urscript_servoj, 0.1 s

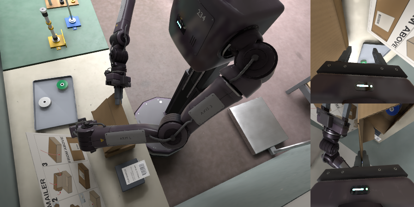R joints 12 51 -61 111 -10 3 -13, 393 8 1027, 38 86 -35, -75 6 -66, 2. L joints 50 11 -61 44 -57 -16 3, 576 10 906, 10 -41 -90, 99 -7 14, 65. Torso joints 931. Base. Camera 519 358 1819, -31 -32 -90, -88 45 15
servoj([0.2102, 0.8853, -1.0608, 1.9328, -0.1675, 0.0482, -0.2294]) # right
rq_move(250) # right
servoj([0.8674, 0.1837, -1.0669, 0.7604, -0.9900, -0.2824, 0.0609]) # left
rq_move(103) # left
set_torso([0.931])
set_base([0.000, 0.000, 0.0000])

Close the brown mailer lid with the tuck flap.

servoj([0.1487, 0.8717, -1.0995, 1.9067, -0.0320, 0.1031, -0.4374]) # right
rq_move(255) # right
servoj([0.8644, 0.1717, -1.0736, 0.7309, -0.9746, -0.2714, 0.0436]) # left
set_base([0.000, 0.000, -0.0004])
